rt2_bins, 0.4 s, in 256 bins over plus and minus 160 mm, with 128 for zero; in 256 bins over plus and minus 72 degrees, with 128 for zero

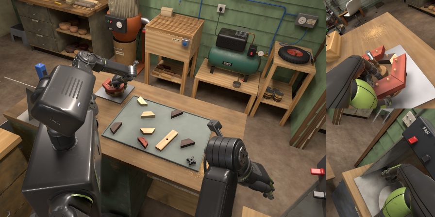R 490 -198 430, 0 0 -100, 100 0 0, 96, tips 15 -12 123, 21 106 124, 4 106 125, -13 107 122, -28 104 102. L 202 766 70, 11 23 -97, 85 -53 -3, 24, tips 15 -19 124, 15 -74 125, 7 -43 71, -10 -41 61, -21 -39 56. Base. Camera 185 -458 991, 18 72 -67, 98 -19 7

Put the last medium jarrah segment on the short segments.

0 128 128 128 128 128 128 0 128 128 128 128 128 128 128 128 128 128 128 128 128 128 128 129 127 142 128 128 128 190 128 128 128 128 128 128 128 128 129 128 128 131 128 128 129 128 128 128
